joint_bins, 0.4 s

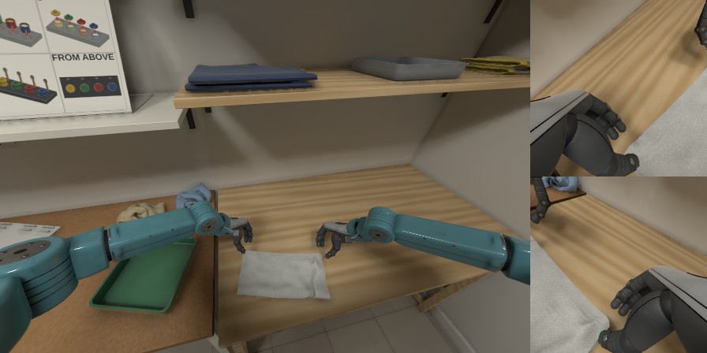R joints 39 69 -62 111 56 -42 51, 420 -282 65, -20 30 -93, 98 4 -20, 33, tips 15 23 124, 21 71 125, 4 71 126. L joints 75 18 -96 79 67 -43 45, 493 -22 66, -32 -18 -93, -85 48 20, 34, tips 16 -22 124, 21 -71 125, 4 -71 125. Torso joints 324. Base. Head -12 38. Camera 147 -18 632, 77 -16 -62, -21 -98 0

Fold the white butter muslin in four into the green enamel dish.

135 138 134 138 141 120 124 90 128 128 128 128 128 128 128 128 128 136 135 133 140 133 118 129 90 128 128 128 128 128 128 128 128 128 128 128 128 128 128 128
